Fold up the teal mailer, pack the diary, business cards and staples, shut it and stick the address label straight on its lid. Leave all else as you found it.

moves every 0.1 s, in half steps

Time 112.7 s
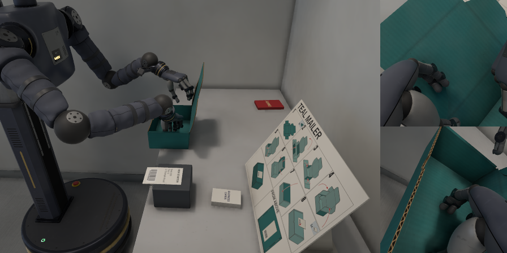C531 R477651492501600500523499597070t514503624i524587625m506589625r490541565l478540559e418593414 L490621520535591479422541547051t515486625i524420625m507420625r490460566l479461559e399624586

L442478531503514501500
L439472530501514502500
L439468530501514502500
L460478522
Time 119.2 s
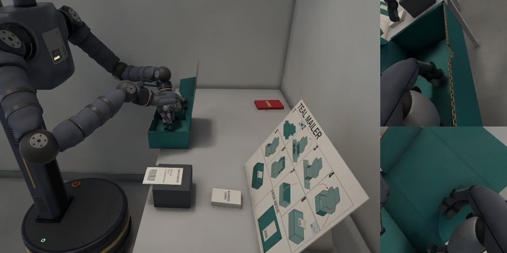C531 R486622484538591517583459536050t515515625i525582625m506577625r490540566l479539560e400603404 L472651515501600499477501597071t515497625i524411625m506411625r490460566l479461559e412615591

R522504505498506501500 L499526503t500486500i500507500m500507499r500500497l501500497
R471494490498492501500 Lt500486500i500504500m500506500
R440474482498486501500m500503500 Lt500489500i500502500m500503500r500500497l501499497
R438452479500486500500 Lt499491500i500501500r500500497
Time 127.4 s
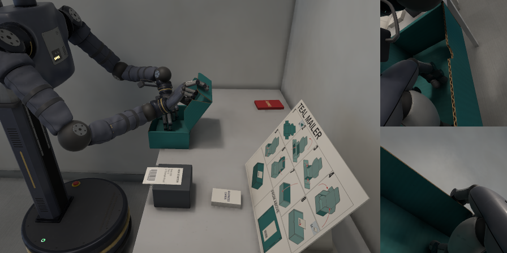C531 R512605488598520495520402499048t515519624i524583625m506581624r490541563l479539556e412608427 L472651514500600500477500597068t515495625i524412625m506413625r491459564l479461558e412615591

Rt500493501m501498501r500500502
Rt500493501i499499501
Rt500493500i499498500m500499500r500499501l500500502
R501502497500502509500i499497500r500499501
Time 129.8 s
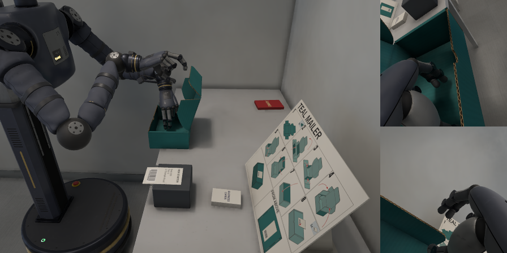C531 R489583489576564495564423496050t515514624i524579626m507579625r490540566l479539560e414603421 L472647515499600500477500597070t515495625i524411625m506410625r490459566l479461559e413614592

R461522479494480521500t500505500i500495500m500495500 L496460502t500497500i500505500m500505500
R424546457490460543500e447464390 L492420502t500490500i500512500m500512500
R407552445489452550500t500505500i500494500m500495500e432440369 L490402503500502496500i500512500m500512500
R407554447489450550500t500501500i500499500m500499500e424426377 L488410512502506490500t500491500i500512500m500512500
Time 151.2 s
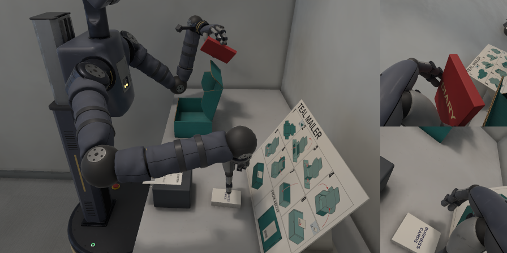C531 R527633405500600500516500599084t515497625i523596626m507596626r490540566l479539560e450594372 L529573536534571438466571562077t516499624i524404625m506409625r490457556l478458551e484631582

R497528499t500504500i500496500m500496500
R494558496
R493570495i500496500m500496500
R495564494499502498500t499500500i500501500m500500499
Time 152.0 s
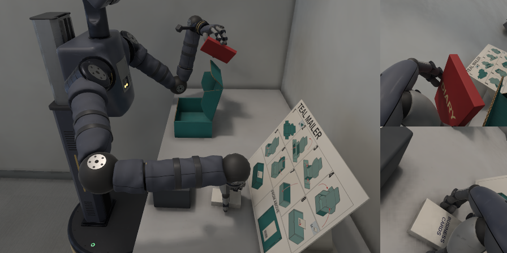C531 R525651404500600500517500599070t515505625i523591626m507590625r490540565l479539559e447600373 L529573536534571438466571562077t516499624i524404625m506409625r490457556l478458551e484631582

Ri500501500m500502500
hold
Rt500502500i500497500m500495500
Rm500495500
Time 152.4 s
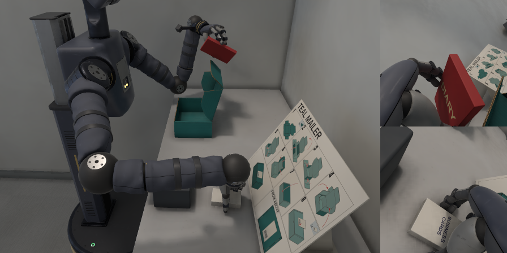C531 R525651404500600500517500599074t515502625i523591626m507591625r490540566l479539560e447600373 L529573536534571438466571562077t516499624i524404625m506409625r490457556l478458551e484631582

Ri500496500m500495500
Rt500502500i500496500m500495500 Lt501481500i497513501m502504500
Rt500502500i500496500m500495500
Ri500496500m500495500
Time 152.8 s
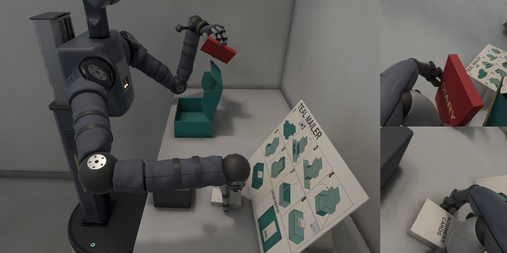C531 R525651404500600500517500599063t515506625i523585626m507583625r490540566l479539560e447600373 L529573536534571438466571562077t516499624i523404625m506409625r490457556l478458551e484631582

Rt500502500i500496500m500495500
Rt500503500i500496500m500495500
Ri500496500m500495500
Ri500495500m500498500
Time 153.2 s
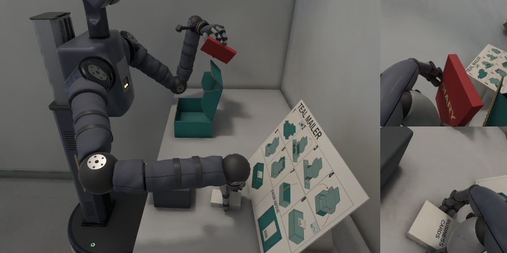C531 R525651404500600500517500599057t516508625i523581626m507578626r490540566l479539560e447600373 L529573536534571438466571562077t516499624i523404625m506409625r490457556l478458551e484631582

Rt499498500i500495500m500500499
Ri500495500
Rt500504500i500499500m500497500r500500499l500500499
Rt501513499i500497499m500494499r500500497l500500497
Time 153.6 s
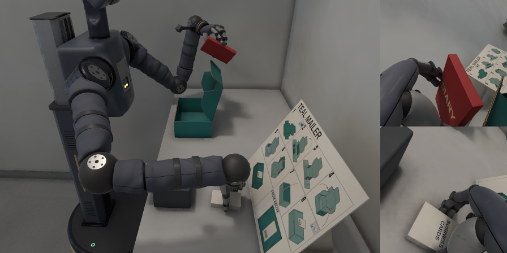C531 R525651404500600500517500599057t515505625i523577626m506578625r490540566l479539560e447600373 L529573536534571438466571562077t516499624i523404625m506409625r490457556l478458551e484631582

Rt502520498i500495498m500491498l501500497
Ri499493499r500500497
Rt501518498i499490499m499489498r500500497l501501497
Rr500500497
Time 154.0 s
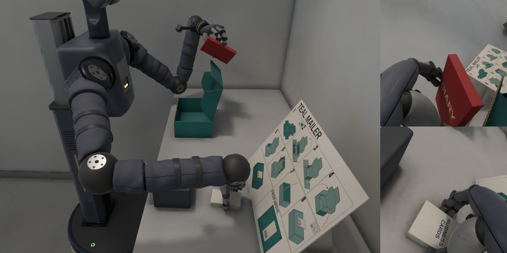C531 R525651404500600500517500599053t516509624i523577625m507577625r490540562l479540556e447600373 L529573536534571438466571562077t516499624i523404625m506409625r490457556l478458551e484631582

Rr500500497l500500498 Lt500482500
Rr500500497l500500498
hold
R500494500i500492499r500501497l500501498 L504498503501494502500
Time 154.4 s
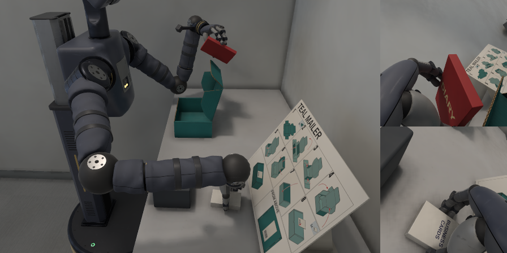C531 R525651404500600500517500599053t516508624i523576625m506576625r490540559l479540554e447600373 L529573536534571438466571562077t515499624i523404625m506409625r490457556l478458551e484631582

R500468500 L534496519502472504500
R500436500 L566492535505448506500
R501410502t500519499r499501499l500501499 L579490544506436508500
R503398505502504499500 L582490545506434508500e520472510
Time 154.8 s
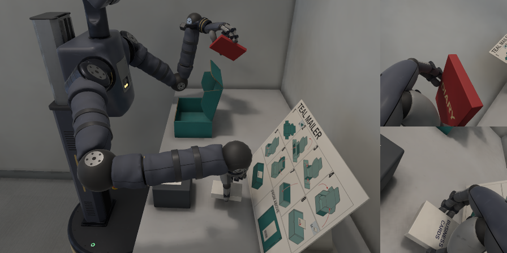C531 R525639404501600500517500599053t516508624i524576625m506576625r490541557l478541552e447596372 L541572543548575454444567550077t515499624i523404625m506409625r490457556l478458551e485628586

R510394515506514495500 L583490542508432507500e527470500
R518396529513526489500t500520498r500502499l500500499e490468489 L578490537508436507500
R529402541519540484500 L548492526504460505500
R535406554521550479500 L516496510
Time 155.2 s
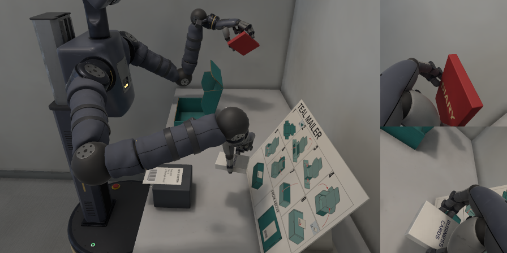C531 R530617410509599508535490593053t515508625i524576625m506576625r490543556l478542551e445590370 L557570551558579480425561525077t515499624i523404625m506408625r490457556l478458551e491622586

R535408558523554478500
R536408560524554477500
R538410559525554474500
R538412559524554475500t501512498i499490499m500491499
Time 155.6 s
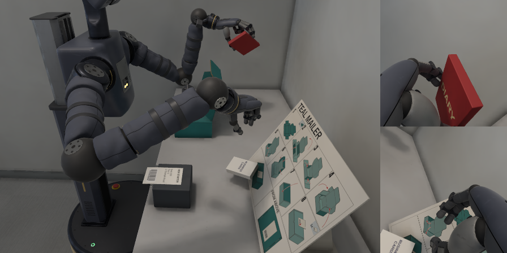C531 R539597423530594516565467569026t516526623i523569624m506567623r490543556l478542551e442587368 L557570551558579481425561525077t515499624i523404625m506409625r490457556l478458551e491622586

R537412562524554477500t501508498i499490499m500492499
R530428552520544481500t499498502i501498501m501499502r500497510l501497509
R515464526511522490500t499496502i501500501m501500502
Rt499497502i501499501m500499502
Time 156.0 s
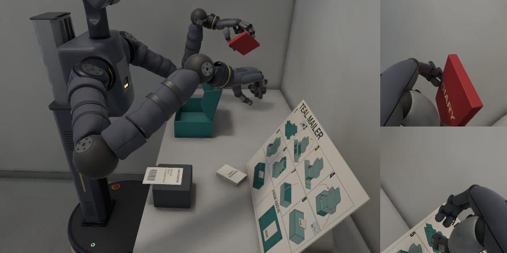C531 R545582434547587516576451542019t516529624i524563625m506562625r490540563l479539558e448586370 L557570552558579481425561525077t515499624i523404625m506409625r490457556l478458551e491622586

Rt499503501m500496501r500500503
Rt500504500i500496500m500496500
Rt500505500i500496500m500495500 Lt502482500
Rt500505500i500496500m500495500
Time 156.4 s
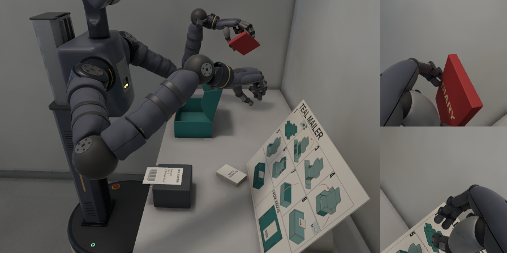C531 R545582433547587517576451542011t515532624i524559625m506557625r490540566l479539560e448587370 L557570551558579481425561525077t515499624i523404625m506409625r490457556l478458551e491622586

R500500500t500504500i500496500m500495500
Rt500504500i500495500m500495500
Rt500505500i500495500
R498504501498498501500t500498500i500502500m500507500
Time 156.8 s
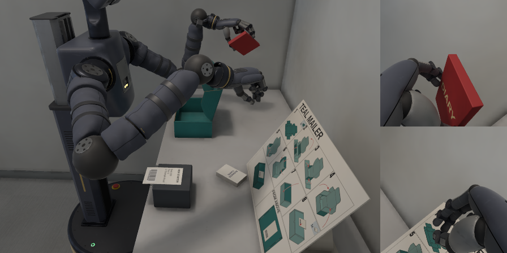C531 R545582433547587517576451542000t515537624i524553625m506551625r490540566l479539560e448587370 L557570551558579481425561525077t516499624i523404625m506409625r490457556l478458551e491622586

R488544499493490512500t500488500i500515500m500517500
R479590493485480529500t500479500i501522500m500520500
R473612491480476536500t500475500i500525500m500526500
R472616493480474536500t500473500i500527500m500527500
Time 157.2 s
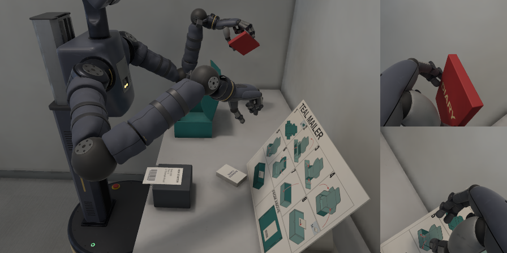C531 R542595432533593514578465553032t515523625i524570626m506569625r490540566l479539560e447588370 L557570551558579481425561525077t516499624i523404625m506409625r490457556l478458551e491622586

R471616496480474536500t500478500i499522500m500523500
R473616495482476536500
R480612496485482528500
R488602497491488518500
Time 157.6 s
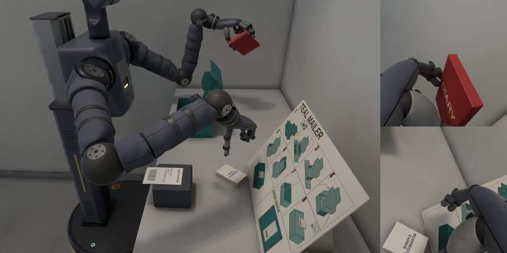C531 R534624430504600502571496571084t515497625i524596626m506596626r490540566l479539560e450593372 L557570551558579481425561525077t516499624i523404625m506409625r490457556l478458551e491622586

R493564499495494509500
R496522500
hold
R500498500
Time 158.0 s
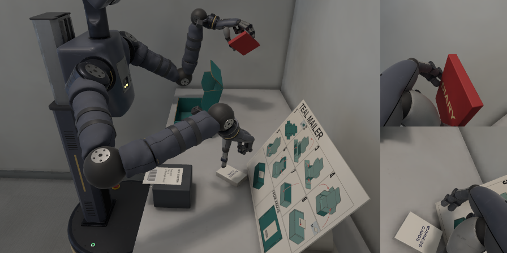C531 R533633430499600500569500572084t515497625i524596626m506596626r490540566l479539560e450596373 L557570551558579481425561525077t516499624i523404625m506409625r490457556l478458551e491622586

hold
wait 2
R503498501
hold
hold
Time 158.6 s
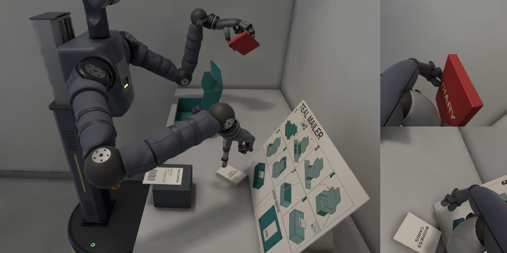C531 R534633430500600500569500572084t515497625i524596626m506596626r490540566l479539560e451596373 L557570551558579481425561525077t516499624i523404625m506409625r490457556l478458551e491622586

hold
R496530502t500502500i500498500m500497500
R496558502t500504500i500496500m500496500
R496568502i500496500m500496500e491512500
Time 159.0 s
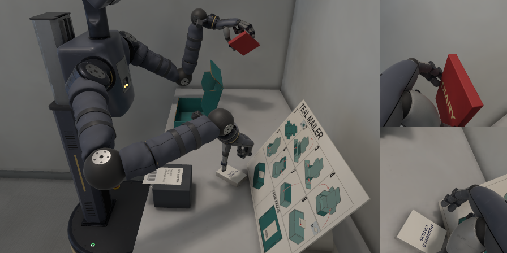C531 R533639430499600500569500572080t515499625i523594626m506594626r490540566l479539560e450598373 L557570552558579481425561525077t516499624i523404625m506409625r490457556l478458551e491622586

R498564501t500501500i500501500m500500499
R497554499t500504500i500498500m500498499r500500499l500501499
R498538501t500502500i500499500m500499500r500499500l500501500
R500520500t500505500i500498500m500497500r500500499
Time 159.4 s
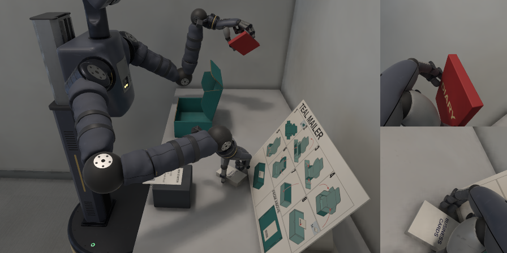C531 R533650430499600500569500572075t515502625i523592626m506592625r490540566l479539559e449600373 L557570551558579481425561525077t516499624i523404625m506409625r490457556l478458551e491622586

Rt500499500i500501500m500500501r500500501
Rt500499500i501500500
Rm500501500 Lt500482500i499512501m500504500
Rt500503500i500497500m500496500
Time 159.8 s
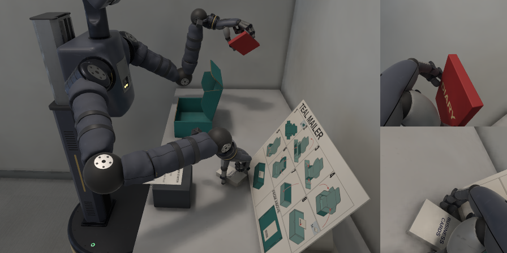C531 R533651431500600500569500572074t515503625i524591626m506591625r490540566l478540560e449601374 L557570551558579481425561525077t515499624i523404625m506409625r490457556l478458551e491622586

Ri500496500m500495500
Rt500503500i500496500m500495500
Rt500503500i500496500m500495500
Rt500503500i500496500m500495500
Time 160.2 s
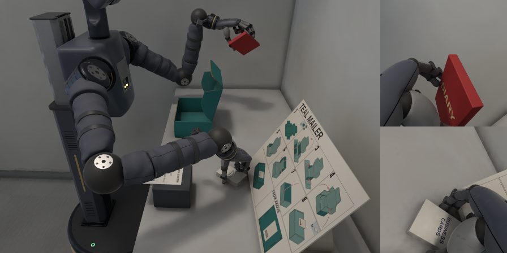C531 R533651431500600500569500572064t515506625i524586626m506585626r490540567l478540560e449601374 L557570551558579481425561525077t515499624i523404625m506408625r490457556l478458551e491622586

Rt500503500i500496500m500495500
Rt500503500i500496500m500495500
Rt500503500i500496500m500495500
Rt500503500i500495500m500495500
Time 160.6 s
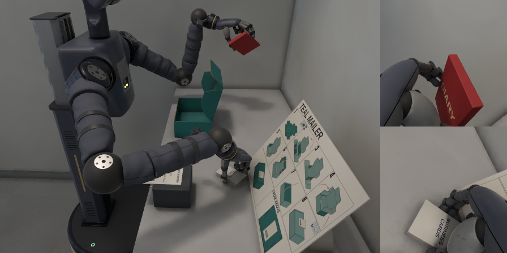C531 R533651430500600500569500572057t516509625i524582626m506580626r490540567l478540560e449601374 L557570551558579481425561525077t515499624i523404625m506408625r490457556l478458551e491622586

Rt499499500i500495500m500500499 Lt502482500
Ri500495500
Rt500503500i500499500m500497500r500500499
Rt501512499i499497499m500494499r500500497l500500498
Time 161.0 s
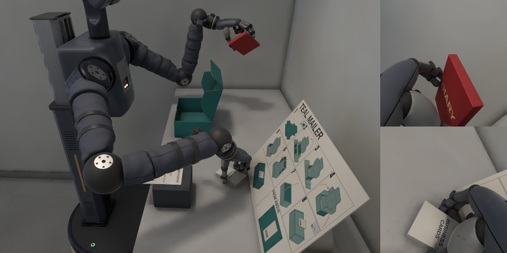C531 R533651430500600500569500572056t515508625i524579626m506578625r490540566l478540560e449601374 L557570551558579481425561525077t516499624i523404625m506409625r490457556l478458551e491622586

Rt502519498i499494499m500491498
Rt501519498i499492499m500491498r500500497l501500497
Rt501519498i499490499m500489498r500500497
Rr500500497l501501498
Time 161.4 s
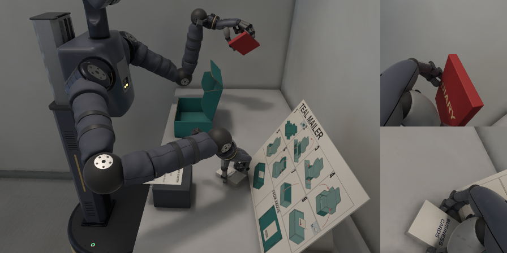C531 R533651430500600500569500572053t516510624i524578625m506578625r490540562l479540556e449601374 L557570551558579481425561525077t516499624i523404625m506409625r490457556l478458551e491622586

Rr500500497l501500498
Ri499491499r500500497l500500498
R498494501
R498468501r500501497l500500498
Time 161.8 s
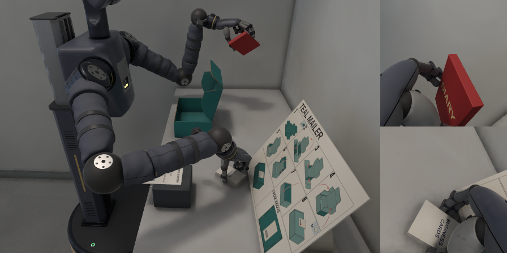C531 R533650431500600500569500572053t516510624i524578625m507578625r490540559l479540554e449600373 L557570551558579481425561525077t516499624i523404625m506409625r490457556l478458551e491622586

R500436500
R500410500499502498500l500501498
R501396502501504497500
R509390505505508491500r499501499
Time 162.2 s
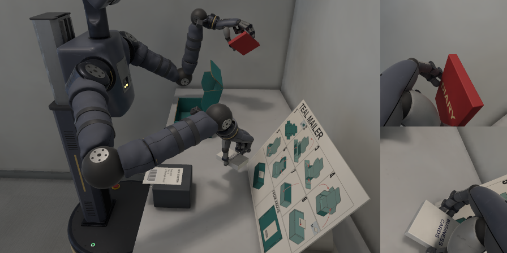C531 R534630431502600501571498571053t516510624i524578625m506578625r490541557l478541552e450595372 L557570551558579481425561525077t516499624i523404625m506409625r490457556l478458551e491622586

R516388510510516484500
R522388514515524475500r500501499l500501499
R527388518516530470500
R530388521517532467500e503478496
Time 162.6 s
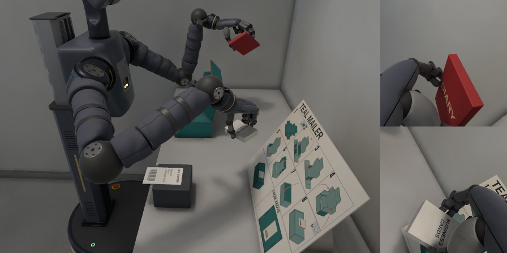C531 R540606434522597509580477555053t516510624i524578625m506578625r490542556l478542551e450591371 L557570551558579481425561525077t516499624i523404625m506409625r490457556l478458551e491622586

R531390523519532466500r500501499
R531390523519532466500
R531390523519532466500
R531392523519532466500
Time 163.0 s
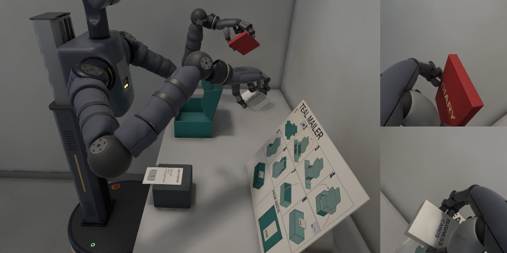C531 R548581439549586513581450530053t516510624i524578625m506578625r490543555l478542551e454588373 L557570551558579481425561525077t516499624i523404625m506409625r490457556l478458551e491622586

R528400522518530469500
R516436514512520479500
R504478505
R499498498
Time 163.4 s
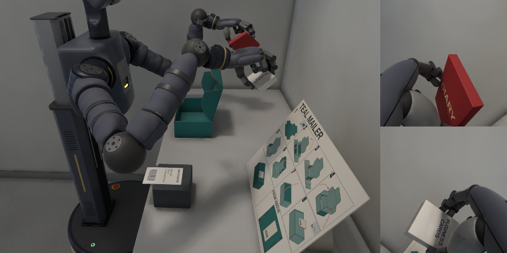C531 R551570442561579513577438516053t516510624i524578625m506578625r490543555l478542551e461589376 L557570552558579481425561525077t516499624i523404625m506409625r490457556l478458551e491622586

hold
hold
hold
R498502501
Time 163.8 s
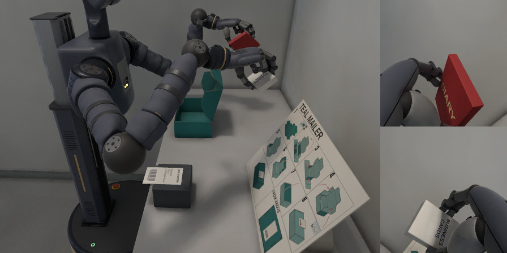C531 R551570442560579513577438516053t516510624i524578625m506578625r490543555l478542551e461589376 L557570552558579481425561525077t516499624i523404625m506409625r490457556l478458551e491622586

hold
hold
hold
B499500500
B493500500
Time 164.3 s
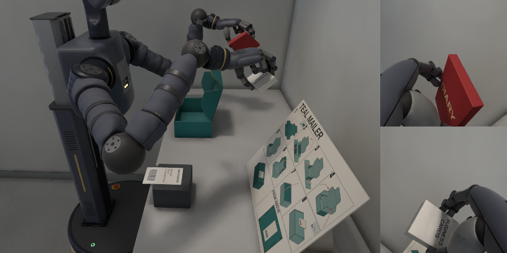C531 R551570442560579513577438516053t516510624i524578625m506578625r490543555l478542551e461589376 L557570551558579481425561525077t516499624i523404625m506409625r490457556l478458551e491622586

B482500500
B469500500
B457500500
B448500501
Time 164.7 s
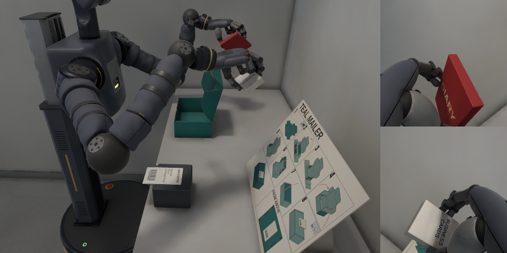C531 R539570442560579513577438516053t516510624i524578625m506578625r490543555l478542551e449589377 L545571552558579481425561525077t516499624i523404625m506409625r490457556l478458551e478622586

B442500501
B439500501
R498500501 B438500501
B440500501
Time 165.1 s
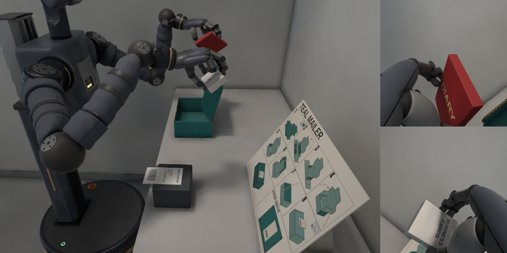C531 R516570444560579513577438517053t516510624i524578625m506578625r490543555l478542551e423589378 L522570554558579481425561525077t516499624i523404625m506409625r490457556l478458551e452622588

B445500500
B454500500
B464500500
B476500500
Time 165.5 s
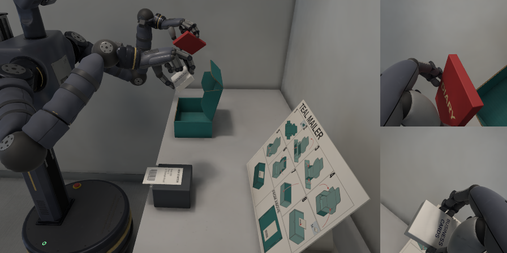C531 R491570445561578513577438517053t516510624i524578625m506578625r490543555l478542551e402589379 L497570555559579481425562524077t516499624i523404625m506409625r490457556l478458551e431622589

B489500500
hold
hold
Rt500519498i500492499m499489497 L494544461519496511500 B500500500
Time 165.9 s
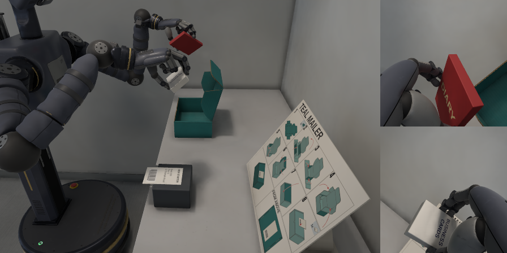C531 R489570446560579513577438517053t516510624i524578625m506578625r490543555l478542551e399589380 L495571555558579481425561524077t516499624i523404625m506409625r490457556l478458551e428622589

L478584419536492520500
L472600402542490522500
L478602404543490524500
L487606409544492525500
